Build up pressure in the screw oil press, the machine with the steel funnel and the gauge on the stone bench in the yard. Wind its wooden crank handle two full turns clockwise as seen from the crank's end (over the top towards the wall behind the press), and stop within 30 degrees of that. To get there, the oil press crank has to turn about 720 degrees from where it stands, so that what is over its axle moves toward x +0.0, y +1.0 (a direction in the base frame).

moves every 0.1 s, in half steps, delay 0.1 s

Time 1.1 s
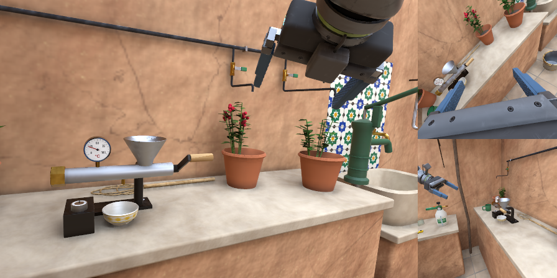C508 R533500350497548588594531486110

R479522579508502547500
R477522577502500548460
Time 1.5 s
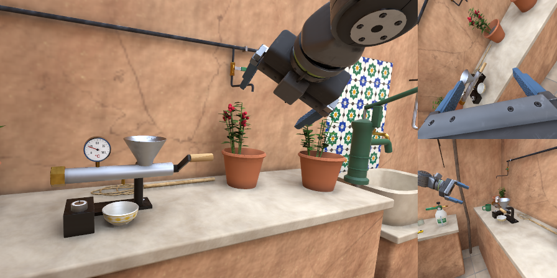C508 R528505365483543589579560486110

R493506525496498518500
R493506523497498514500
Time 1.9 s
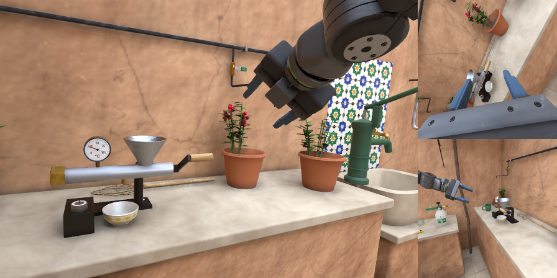C508 R527507371477543587571569485070

R491508521495498511500
R490510528493498515500
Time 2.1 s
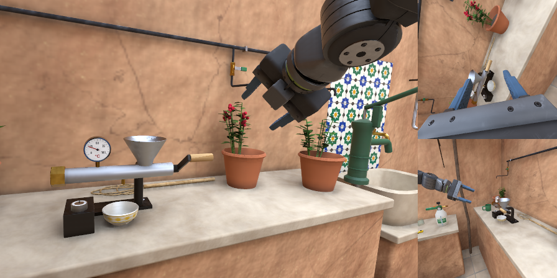C508 R526508373475543587568572484070

R484516544486496526500
R479526561478496534500
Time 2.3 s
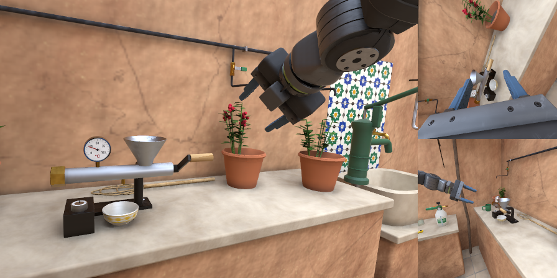C508 R524509377470544585562577482070

R474534572470496536500
R468538579465496537500
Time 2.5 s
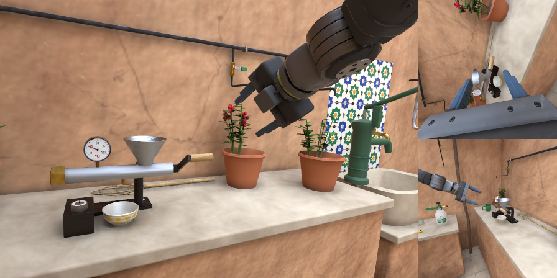C508 R521513385462548579552582475070

R465544585460498534500
R463548584457500529500
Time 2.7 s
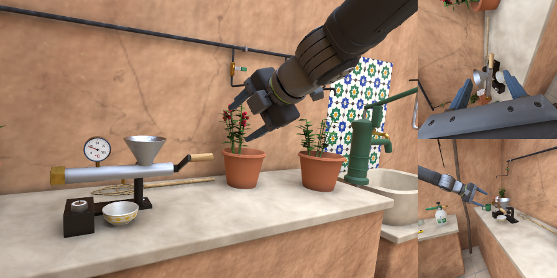C508 R517517394455554571541583463070

R464554580456502521500
R463558578460504516500
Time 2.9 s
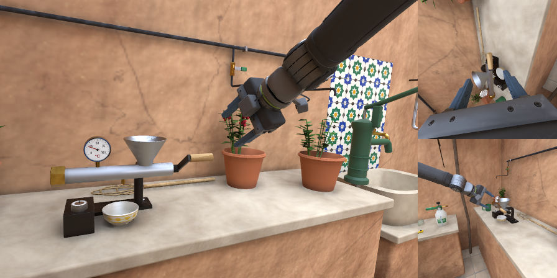C508 R514523402451561562535579450070

R464552562467504509500
R468542542476504505500
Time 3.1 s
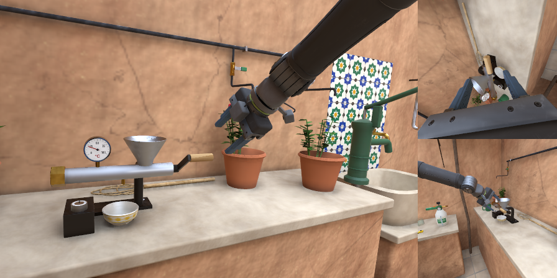C508 R510529409449567554531573439070

R478528524487502503500
R489514512
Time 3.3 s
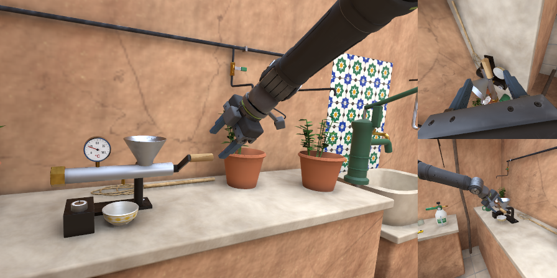C508 R507533412449569551530570435070

R497502503500500500500
hold
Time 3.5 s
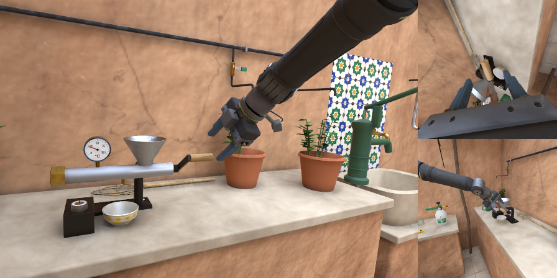C508 R507533413449569551530570435070

hold
R486520515500500500490
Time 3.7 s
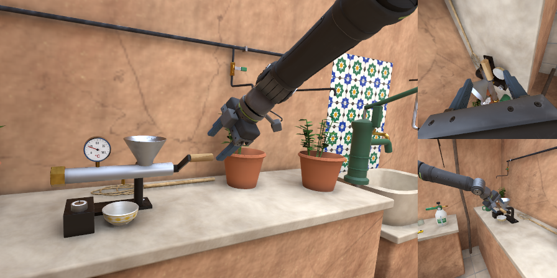C508 R507533413449569551530570435070

R471538530500500500480
R463550537
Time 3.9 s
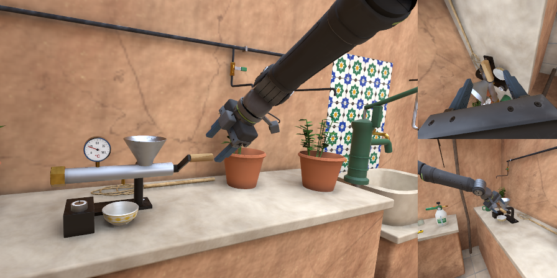C508 R504537416449570550530569434070

R468544536502500500470
R473538529
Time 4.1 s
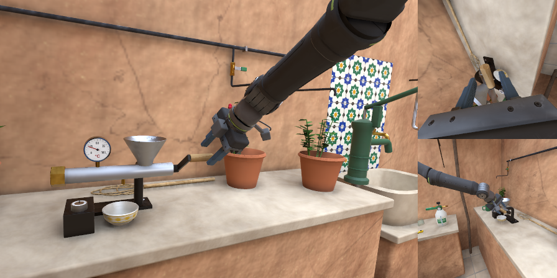C508 R500542420449569551530570435040

R479526520
R489514512
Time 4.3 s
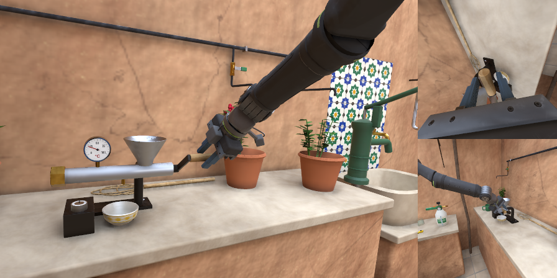C508 R498545422449569551530570435040

R497506503
hold
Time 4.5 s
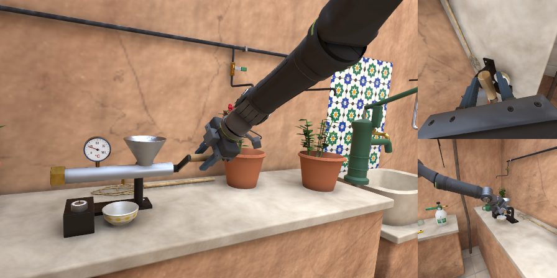C508 R497546423449569551530570435040

R500498500500500500460
hold
hold
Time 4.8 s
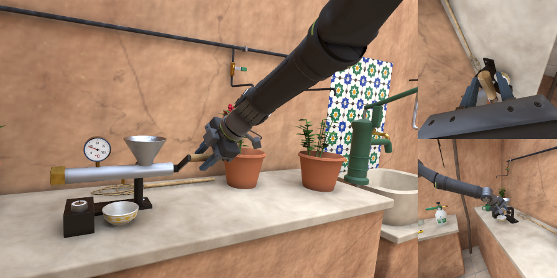C508 R497545423449569551530570435040

hold
hold
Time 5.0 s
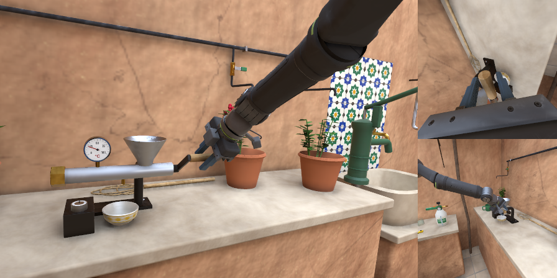C508 R497545423449569551530570435025

R500500500
hold
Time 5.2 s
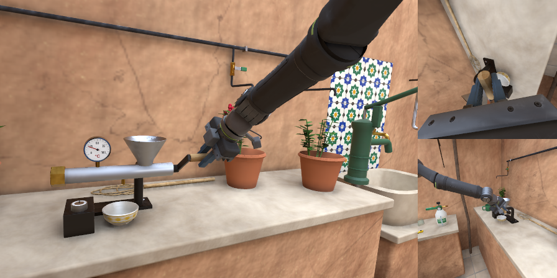C508 R497545423449569551530570435021

hold
R496486507502500502506
R492470519
R484450537507500504500
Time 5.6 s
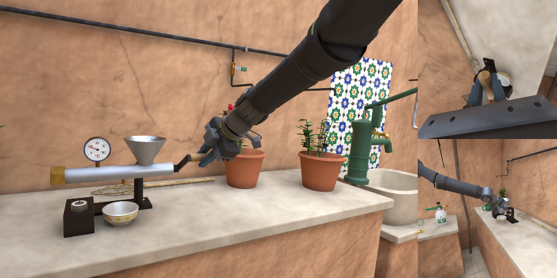C508 R497545423449570550530569434021

R477446550513500505500
R471450565519502508500
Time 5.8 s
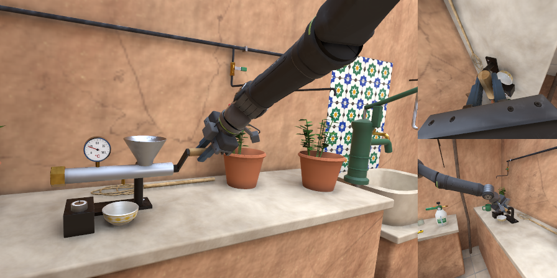C508 R495539427448568552529571436021

R465460576521500509500
R460476588524500511500
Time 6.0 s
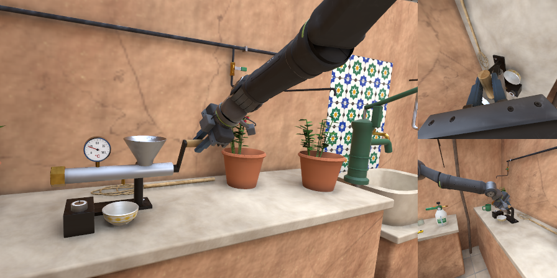C508 R492534434446563556527576441022

R460492590528500514500
R460512590532500515500
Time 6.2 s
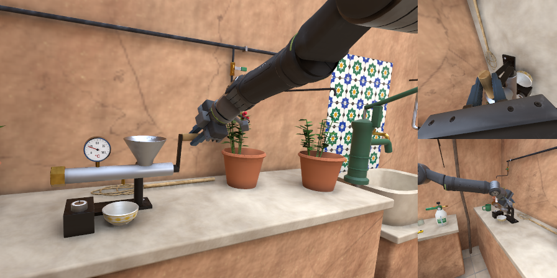C508 R488532443444556561524581447022

R461528584532502515500
R465546578530502513500
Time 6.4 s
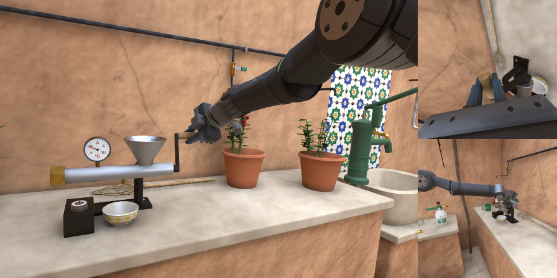C508 R484534452441546566520588456022

R469560569526502512500
R475572556522502511500
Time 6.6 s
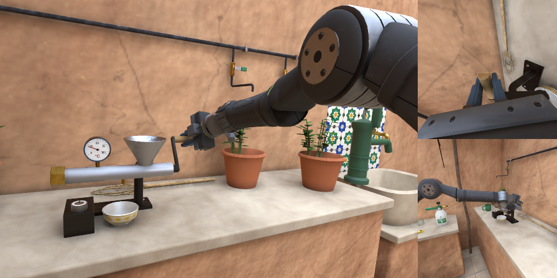C508 R480539460439537570516593466022

R480580543519500508500
R488586526511500505500
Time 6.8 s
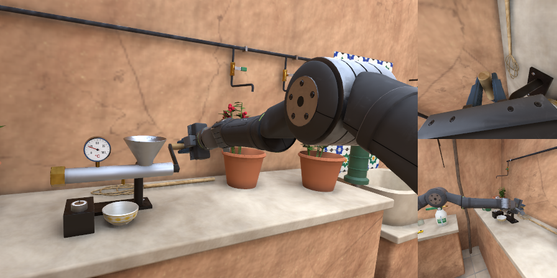C508 R478547465438529573513595472022

R495592511
R504590491495500497500
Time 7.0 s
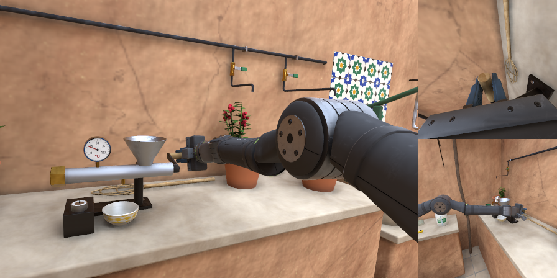C508 R477556468438526574511596475021

R511598476487500495500
R519586459481500492500
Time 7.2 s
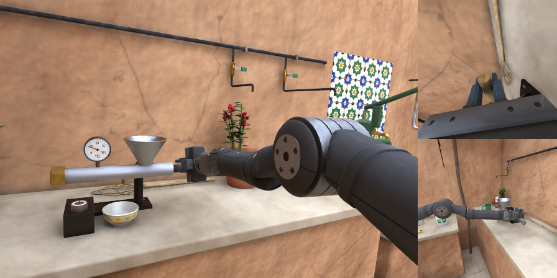C508 R478565466438529573513595473022

R524580446476500489500
R531564433472500488500
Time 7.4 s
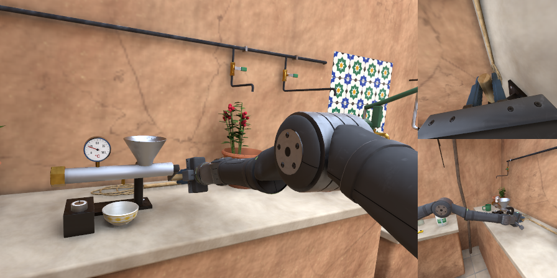C508 R480574461439536571516593466021

R535550422472500488500
R539532416472500488500
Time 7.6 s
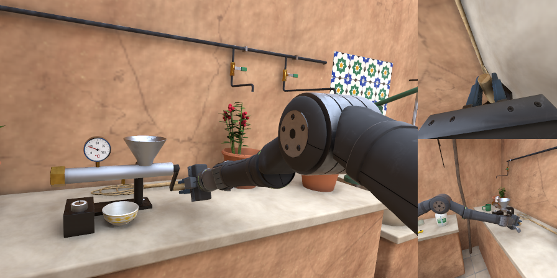C508 R483581454441546566520588456022

R540512412472500488500
R539492414476500489500
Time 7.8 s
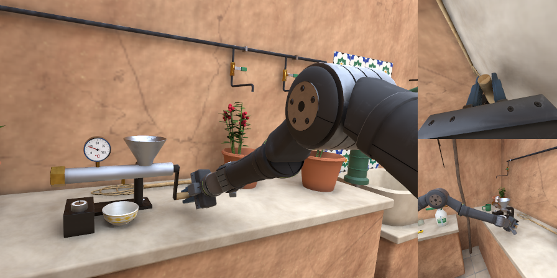C508 R487584445444555561524582448022

R537474414479500491500
R533454423483500492500
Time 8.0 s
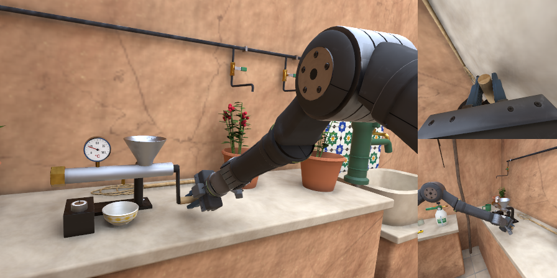C508 R492582436446563556527576441022

R529438431487500493500
R525424444493500496500
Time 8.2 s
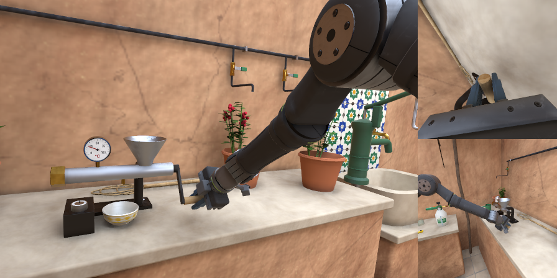C508 R495578428448568552529571436022

R517414459494500499500
R509408475
